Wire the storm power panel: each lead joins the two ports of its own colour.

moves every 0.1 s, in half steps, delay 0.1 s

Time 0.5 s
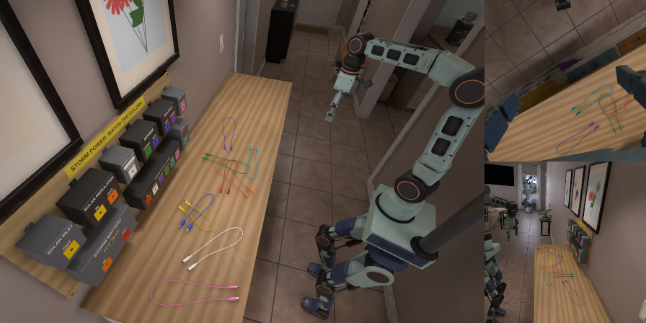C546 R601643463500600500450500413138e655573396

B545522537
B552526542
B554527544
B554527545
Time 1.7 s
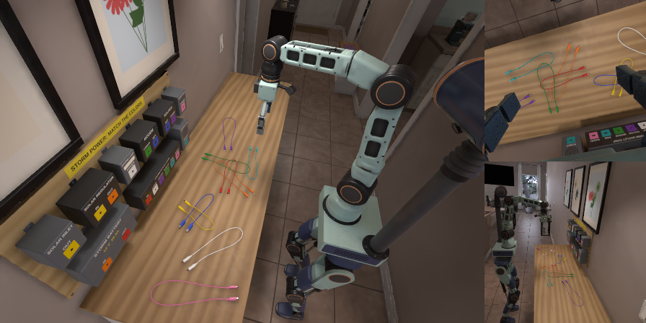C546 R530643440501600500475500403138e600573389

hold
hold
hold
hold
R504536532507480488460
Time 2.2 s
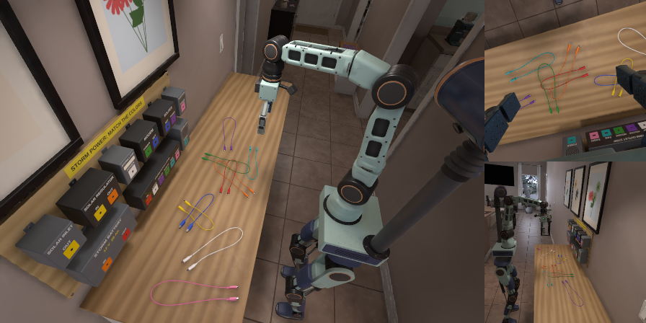C546 R531643440500600500474500403138e601573389

R508574564517462477460
R504590576518456473460
R508586574518454473460
R510584574520454473460
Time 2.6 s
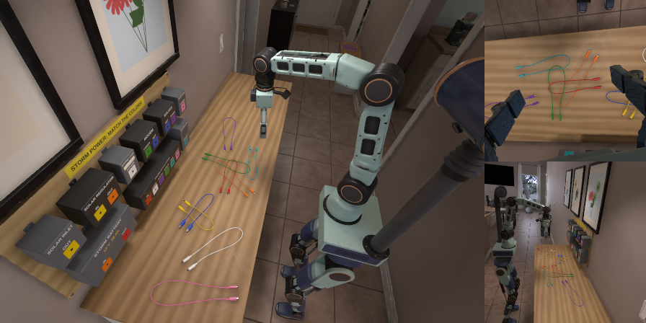C546 R532658453515598512502512401113e591575397

R508586574520454473460
R506586574520454473460
R508586574520454473460
R508582574521454475467
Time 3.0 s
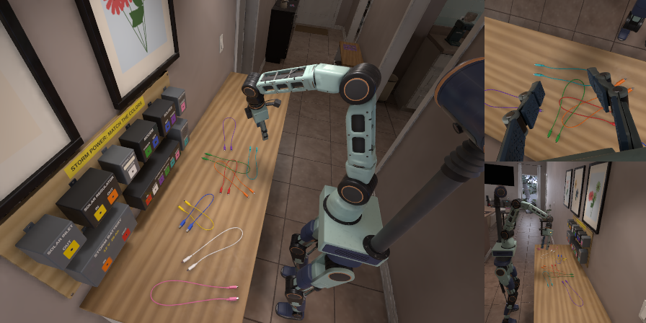C546 R534677470527590533539521410055e581580404

R508584574521454475500
R506586574520452473500
R506584574521454475500
R506584574519454475500
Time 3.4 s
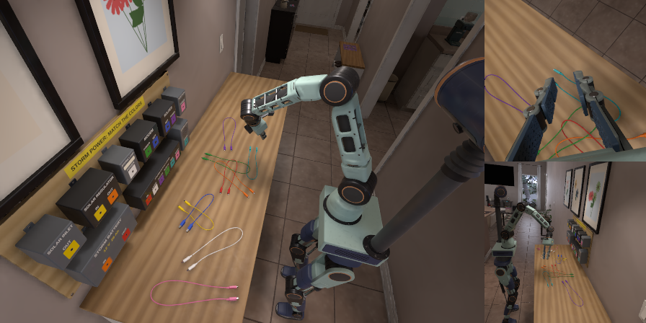C546 R535695486529578555571521433030e570587410

R506584574518452473500e444548531
R506586574520452473500e440556529
R506584572521454475500e435566528
R506584568519456477500e440574531
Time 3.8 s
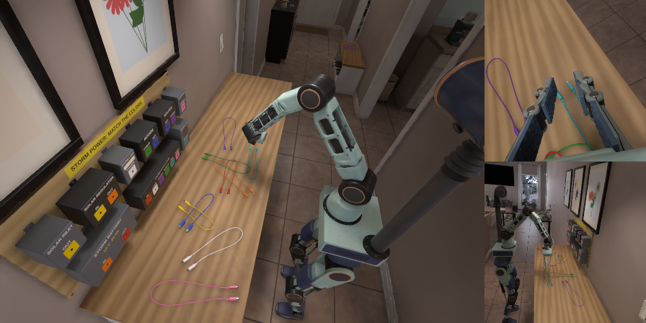C546 R537711501523565572591513460030e560596416

R505584558515460479500
R504582536509474487500
R501576518506486494500
R500542506
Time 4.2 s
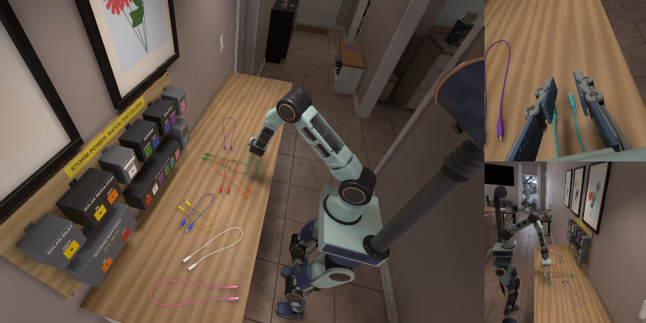C546 R538732513510554584599500488030e547616424

R500514500
hold
R500500500
hold
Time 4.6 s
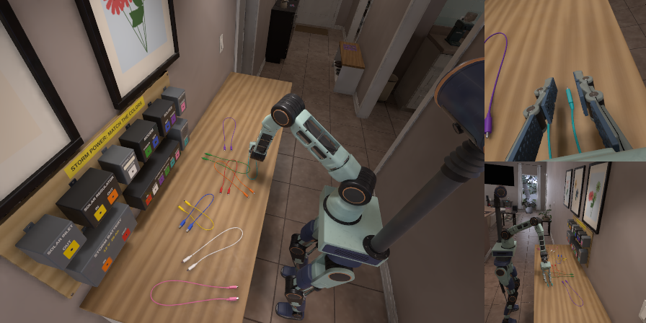C546 R538735513509553584599500489030e546618425

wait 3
R502500502
hold
R500500500
hold
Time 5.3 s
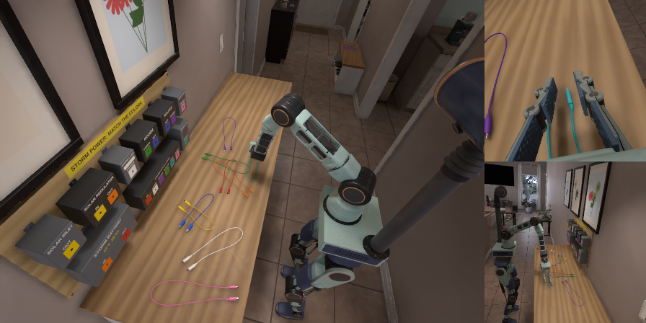C546 R538735514509553584599500489030e546618425

R498510498
R496528500
R494540500
R498540500
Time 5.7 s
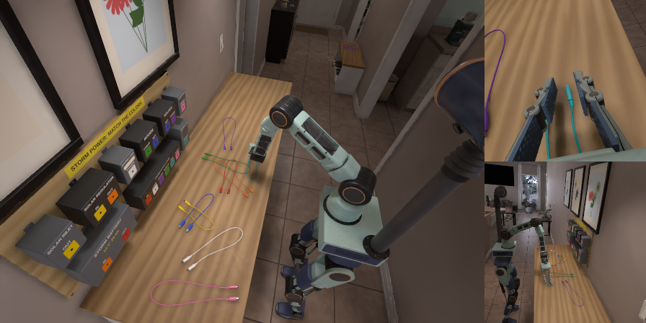C546 R537741514509553584599500489030e544622426

R500530500
R500522500
R500516500
hold
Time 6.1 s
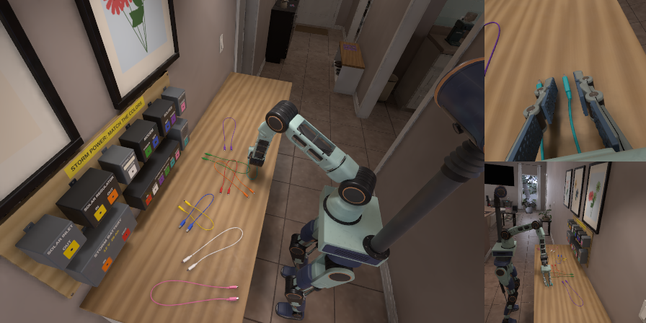C546 R537745514509552585599500489030e542627428

hold
R500508500498500498470
hold
hold
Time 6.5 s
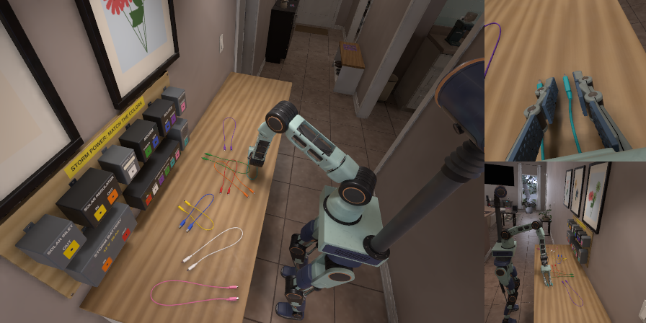C546 R536745514509552585599501490020e542627428

hold
hold
hold
hold
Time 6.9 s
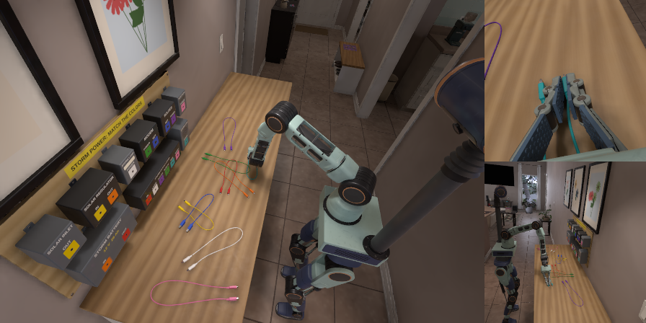C546 R536745514509552585599500490007e542627428

hold
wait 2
R506476498
R504444492
R494422472504496496500
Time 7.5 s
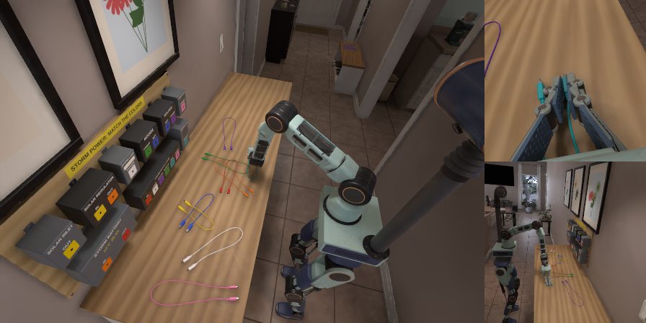C546 R537744514509553585599500489007e543625427

R491420448507492490500
R486422431511490485500
R485422421511490483500
R483420413513488483500
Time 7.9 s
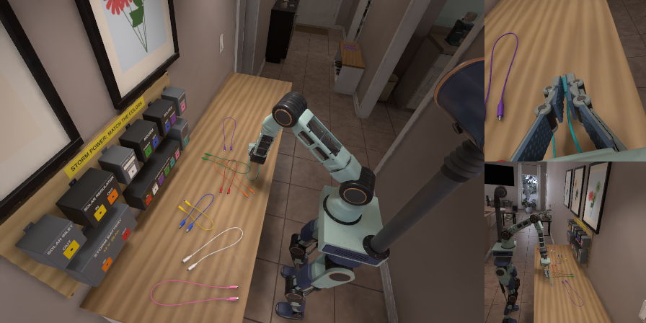C546 R535727504507549587600494495007e545611416

R483420413513488483500e518448433
R483422413513488481500e524450437
R483420413513488481500
R481420413513488483500
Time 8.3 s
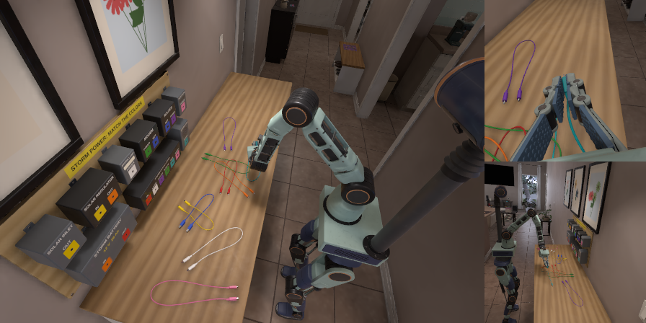C546 R531707482504539592598480505007e552596397

R481422413513488483500
R481422413513488483500
R481422415513488483500
R479420413513486483500
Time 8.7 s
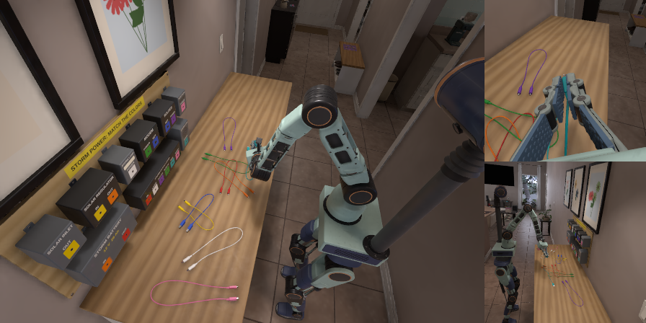C546 R527690463499531595594467512007e562587385

R479422411513486483500
R479424413513488483500
R477422413513488481500
R475422413513488483500
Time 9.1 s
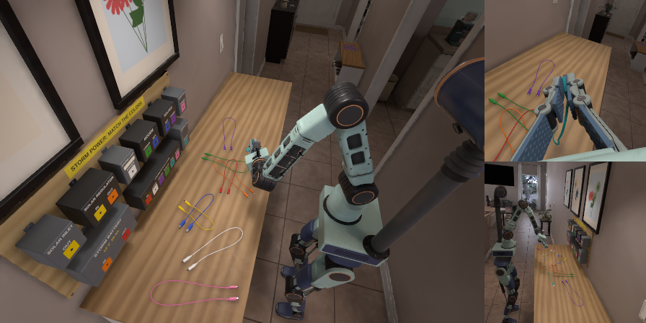C546 R523673444492523597587454518007e573581378

R473422411513488483500
R473424413513488483500
R471426414513486483500
R467430416515486483500
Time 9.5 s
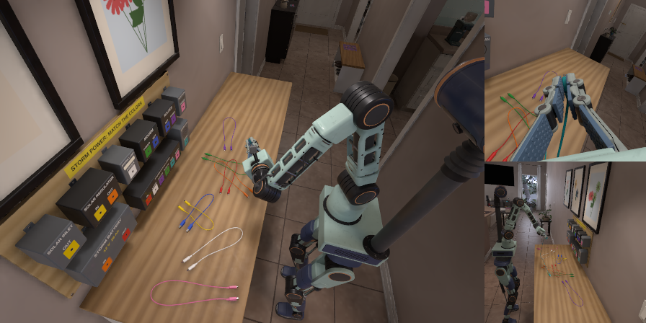C546 R518658427486517598579443521007e580578374

R457432416515486481500
R440444425515484481500
R426460438517482479500
R419482456519480477500
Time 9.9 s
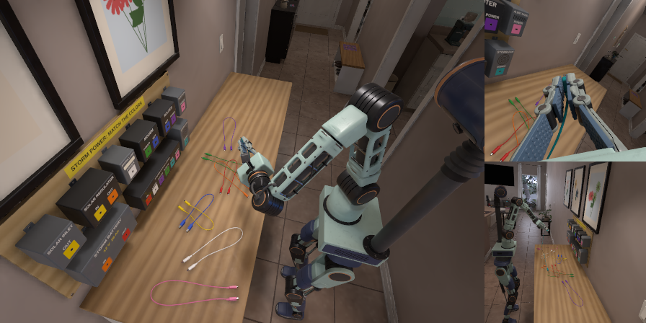C546 R509644409477509597568430523007e582578371

R419504479519480477500
R437532516515482481500
R453558549513482481500
R464574568511482481500
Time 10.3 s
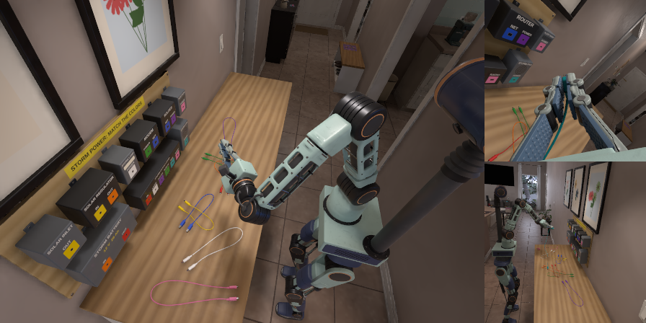C546 R491646406464501593550416521007e570583368

R470582578511486483500
R475586582511486483500
R477588583509486483500
R483586585509486483500
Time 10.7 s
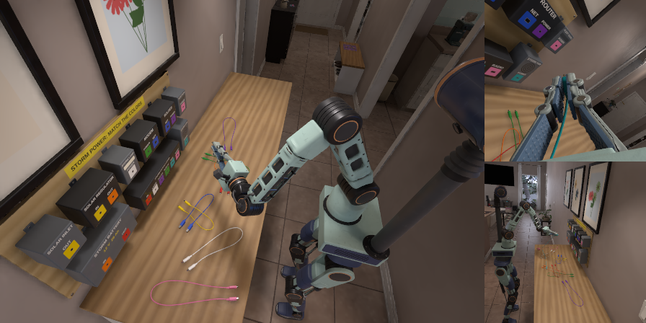C546 R484663422454498589537409517007e557591371

R485586585509486481500e440546535
R485588585509486481500
R485586587509486483500
R487586585509486483500
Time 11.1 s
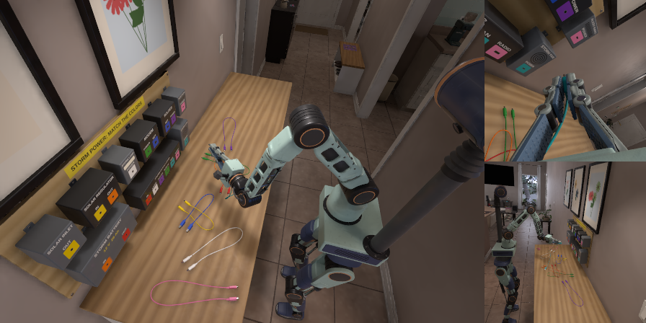C546 R480679438446497584525404513007e547599376

R489588587511486481500
R489584583511486481500
R489584585509488483500e457576555
R482576579507488486500e467570554
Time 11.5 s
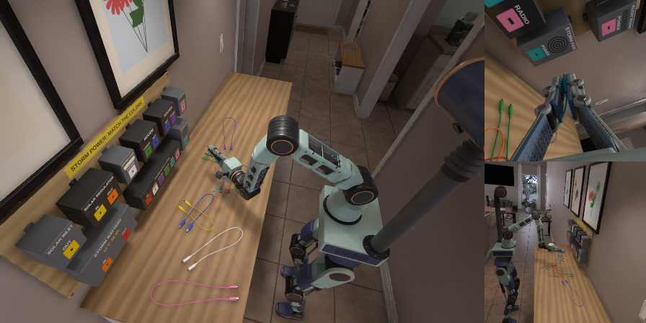C546 R476700458436497577510401505007e532619388

R474566572507490486500e475564546
R457546557505494490500
R440528541502496494500
R426512532
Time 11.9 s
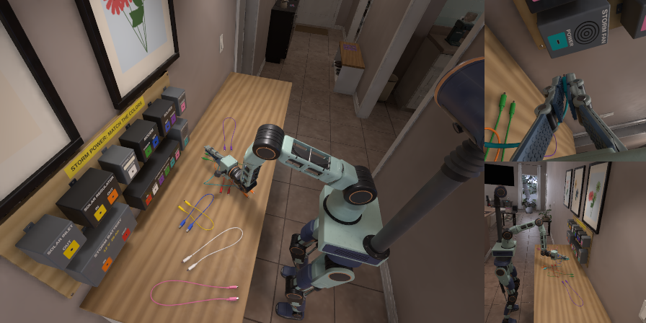C546 R467712472431498573502400499007e527632395

R423504524
R453500515498500498500
R484500505
hold
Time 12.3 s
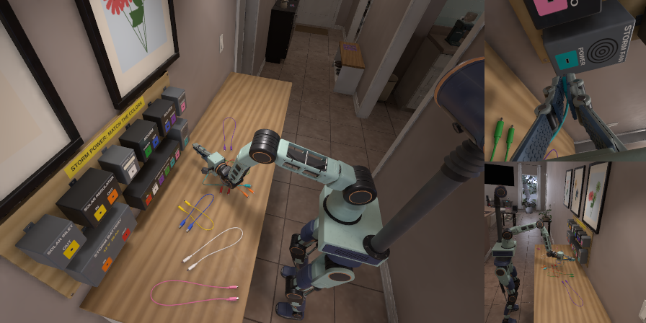C546 R454713476431499572500400499007e526635396

R502500502
hold
hold
R486492505
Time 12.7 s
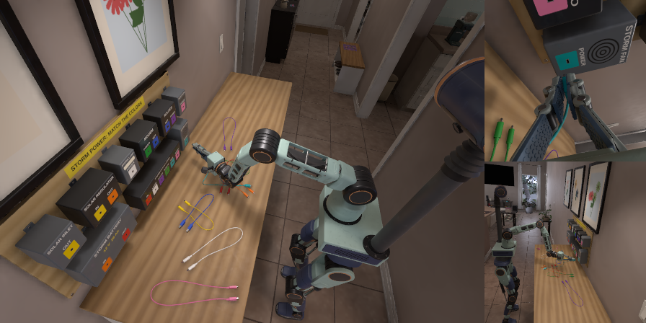C546 R455713476431500572500400500007e526635396

R474486509498498500500e505492510
R474488509e505492512
R480494507
R484496503
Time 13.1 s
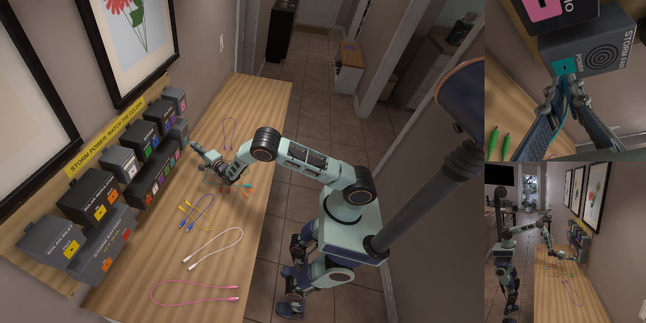C546 R450711478430500572500400501007e527634398

R488500503
R488500503
R486500503
R484502503
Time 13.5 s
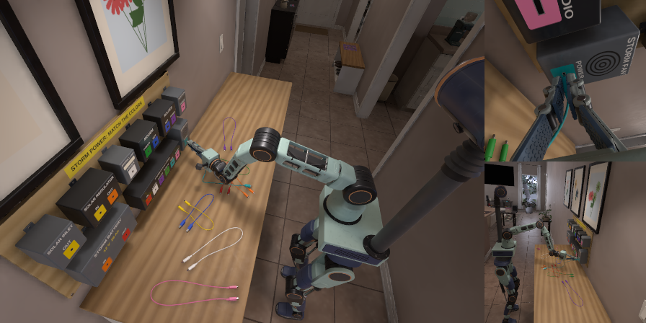C546 R447710479430500572500400500007e527635398

R478500505
R474500507
R472500510
R478500507
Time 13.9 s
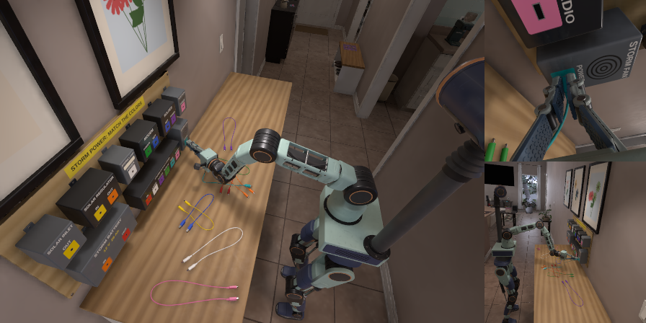C546 R446710479431500572500400500007e526636398

hold
hold
R490500505
R498500500500498500523
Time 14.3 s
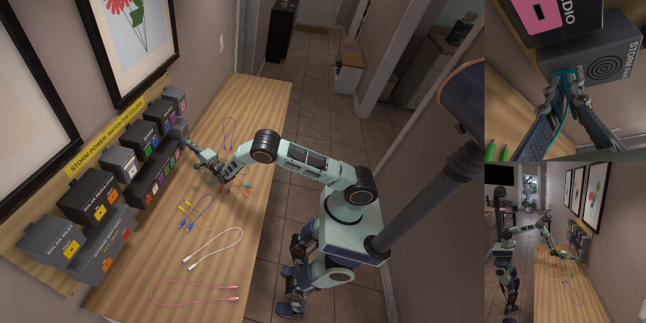C546 R446710479431500572501400500007e526636397

R500500500
R500500500
hold
hold
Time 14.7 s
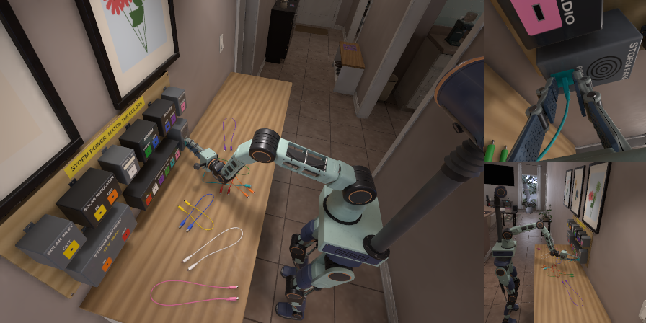C546 R446710479430500572501400500030e526636397

hold
R504500496
R521500481
R542500462500500500536
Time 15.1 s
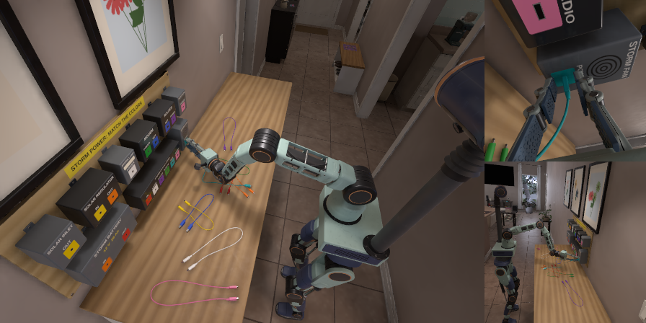C546 R448710477430500571500400501030e527634396

R563500450498504502500e507472480
R577500446496508508500
R571504448489518521500
R559508449482530535500
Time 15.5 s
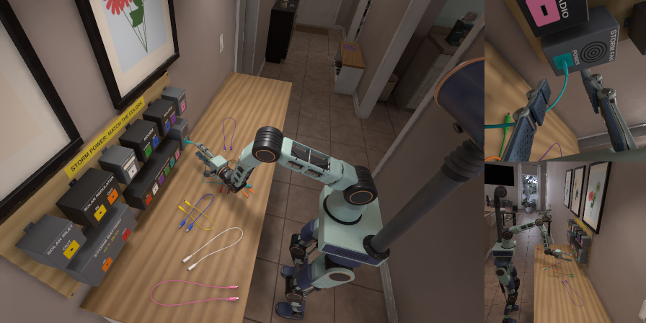C546 R463711466435499576508400505065e528630391

R555510447478538543500
R553510449478540543500
R551512447479540545500e493516488
R551512447479540545500
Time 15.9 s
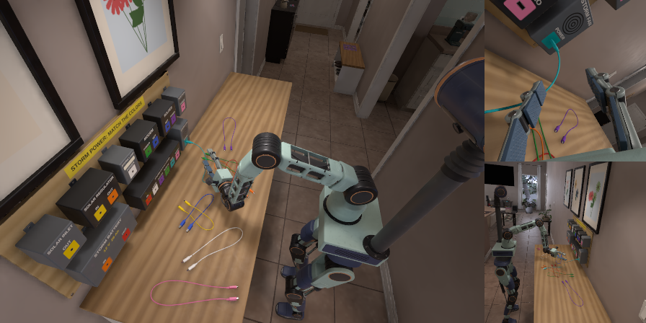C546 R473712455456495590537408514066e526631387

R553512449479540545500
R553512445477540547500
R551512447477540545500
R551512447477540545500
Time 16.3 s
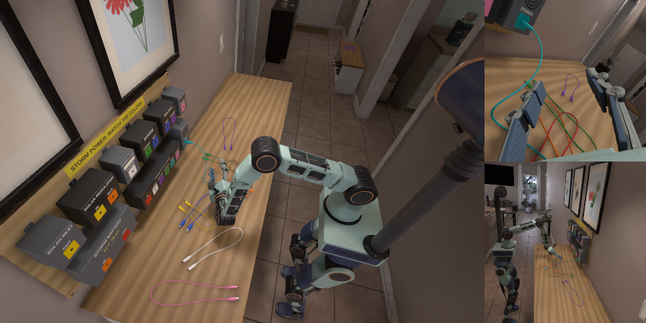C546 R485715442488503599573432511066e526633384

R553512447477542545500
R551512447477542545500e507484512
R549512447476540543500
R551514445477540545500
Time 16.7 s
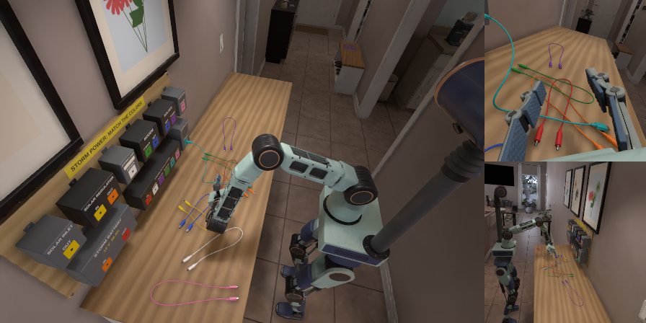C546 R497718431513521597592461496066e527629386

R551514445477540545500
R551512445477542545500
R551512443477542545500
R547512445476538541500
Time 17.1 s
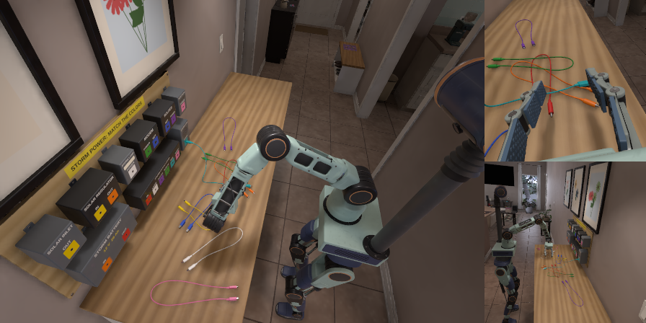C546 R508721418528544585596491473066e532620388

R528508466486524527500
R509502489494510508500
R500502498498504500500
hold
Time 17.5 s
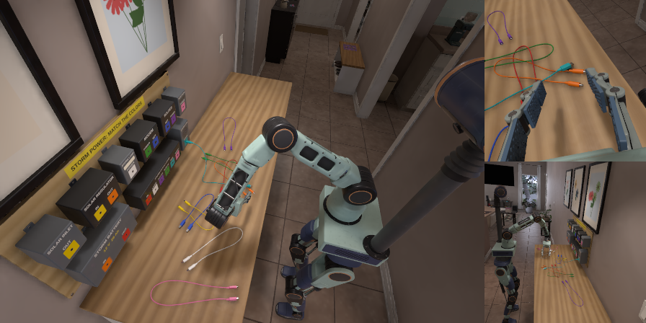C546 R511722414532553579593500463066e534616390

R500500504498504502460
R501502522491520515460e514486537
R502506540482538529460
R503506550476548537461
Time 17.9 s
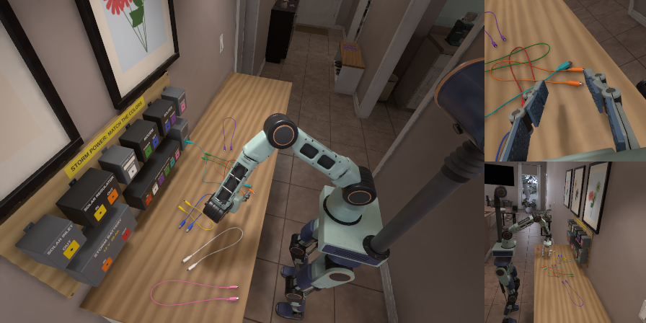C546 R512722417535559572588505453053e535615393

R501506548476548537500
R501506548476550537500
R501506548476548537500
R501506548476548537500
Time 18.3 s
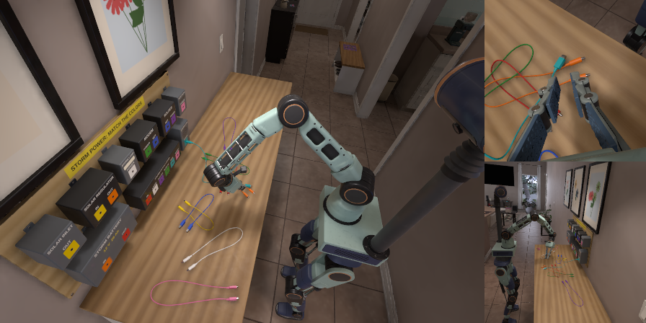C546 R512724429536583542557516419020e548605412

R501504546476548535500
R501504546476546535500
R501506546478546535500e568482560
R501506548478548535500
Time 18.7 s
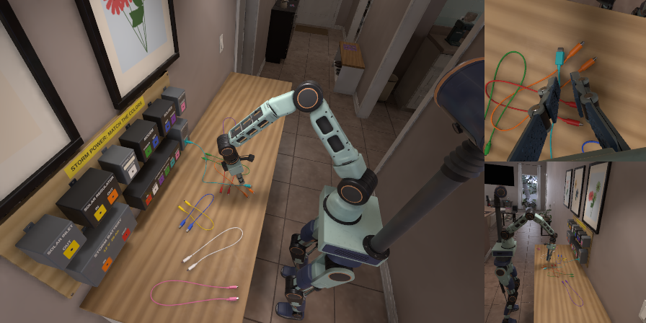C546 R512725439522597515519510402020e562600425

R500510544480544533500
R500532532485530523500
R499550514493514512500
R498538504
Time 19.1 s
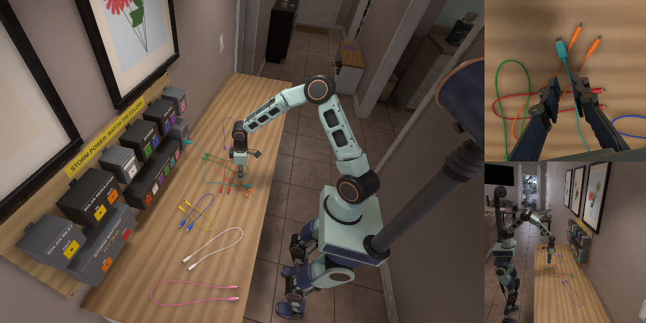C546 R512730446506600500495500400020e570600433

hold
R502500500500500500500
hold
R500504498
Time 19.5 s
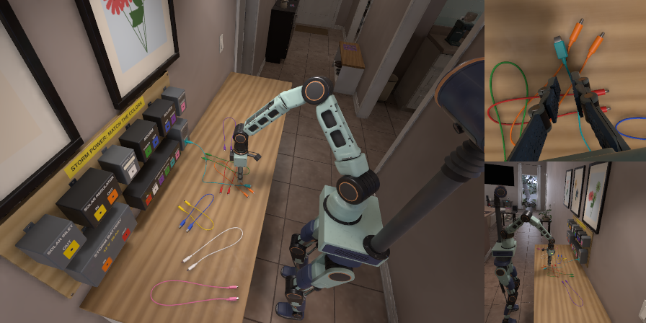C546 R512733447505600500494500400020e570602435

R501524490
R503544486
R501548490
R500536498
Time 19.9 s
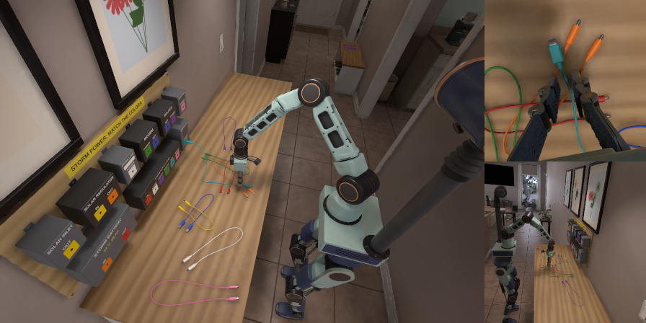C546 R513740444505600499494500400020e567605435

R500520500
hold
hold
hold
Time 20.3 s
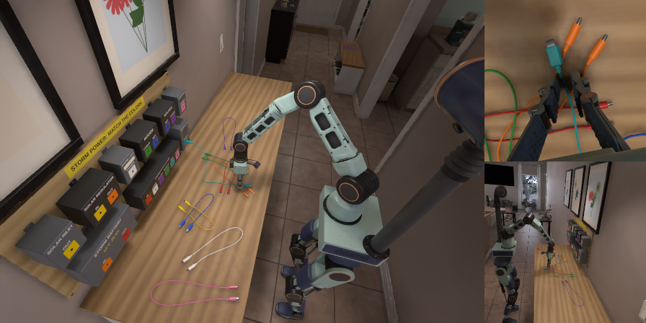C546 R513744444505600500494500400020e565607436

R500500500500500500480
hold
hold
hold
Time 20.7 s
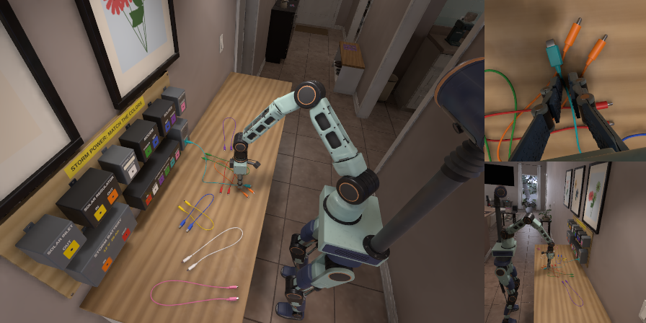C546 R513744444505600500494500400002e565607436

hold
hold
hold
hold
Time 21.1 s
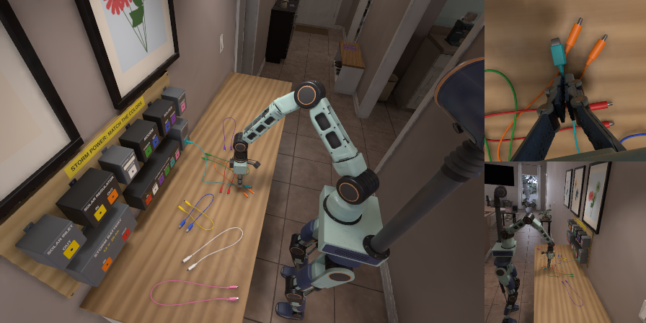C546 R513744444505600500494500400002e565607436

R500488498500502500500
R498468496500508500500
R495464484500526500500
R490478467500554500500
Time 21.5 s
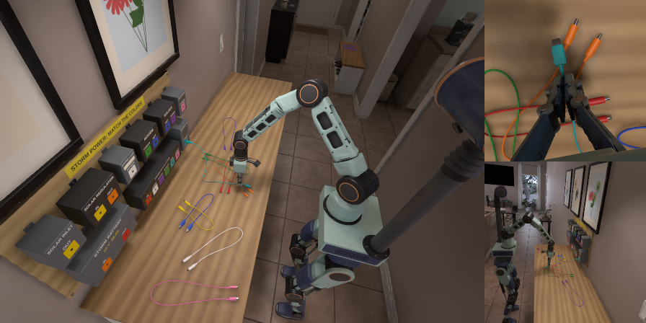C546 R512739444505600500489500401002e566605435

R485494455500574500500
R483500449500584500500e476490463
R483500451500586500500
R483500451498588500500
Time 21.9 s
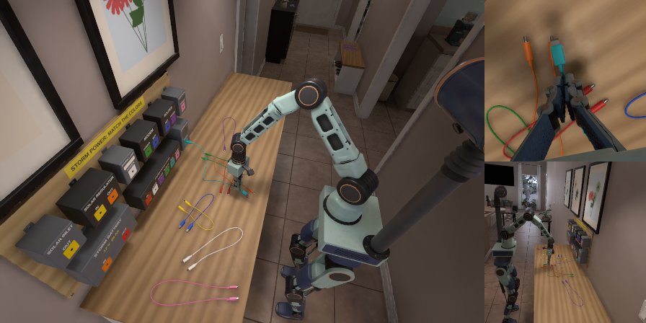C546 R509738432503600497431500428002e561601425

R485506453498578500500
R488514461500564500500
R493522476500542500500
R497532490500520500500
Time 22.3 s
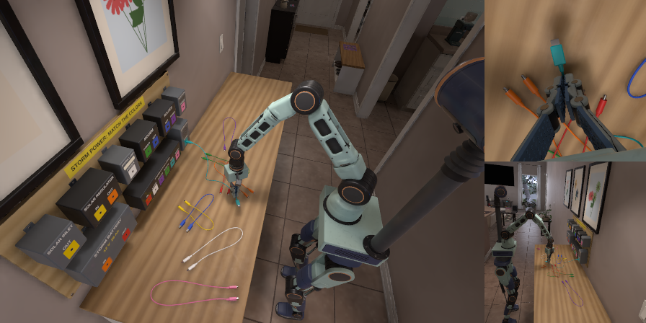C546 R506741424502600495405500468002e556601417

R500528498500506500500
R498514500
hold
hold
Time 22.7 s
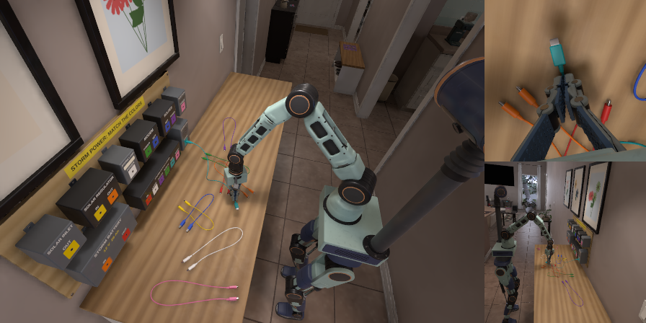C546 R506744424501600495404500471002e554603418

hold
hold
hold
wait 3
R500500500500500500528
